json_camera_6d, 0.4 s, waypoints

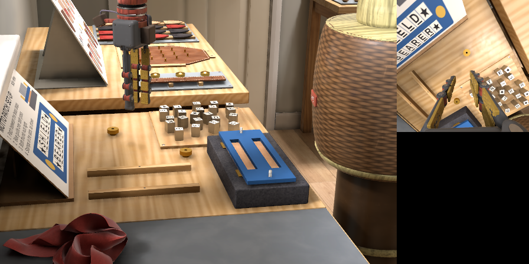R -140 -77 1463, 0 93 36, 38 -33 87, 38. Camera 555, 1 -93 -36
{"arm": {"position": [-0.140, -0.077, 1.463], "rotation": [-0.927, -0.138, 0.349, 0.376, -0.331, 0.866], "gripper": 0.038}}

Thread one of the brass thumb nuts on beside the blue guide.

{"arm": {"position": [-0.199, -0.062, 1.511], "rotation": [-0.987, -0.068, 0.145, 0.159, -0.352, 0.922], "gripper": 0.038}}
